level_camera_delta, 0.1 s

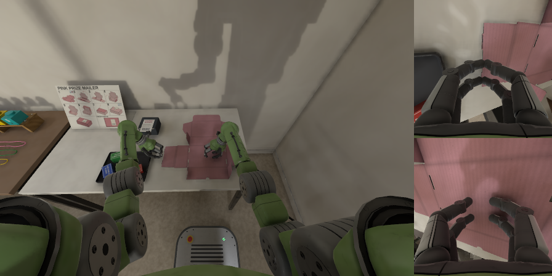R 23 754 459, -37 93 1, 93 37 2, 29, tips 18 -26 147, 18 19 144, -18 19 144, -18 -26 147. L -293 735 448, 38 93 1, 93 -38 2, 0, tips 18 7 144, 18 -4 143, -18 -7 143, -18 4 143. Base. Head 0 52. Camera 774, 0 79 62, 100 0 0

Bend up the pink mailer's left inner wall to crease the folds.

R499515497499500501519t500500500i500520505m500521506r500500500 L500501502500500500502t500504501i500496502m500496502r500503501
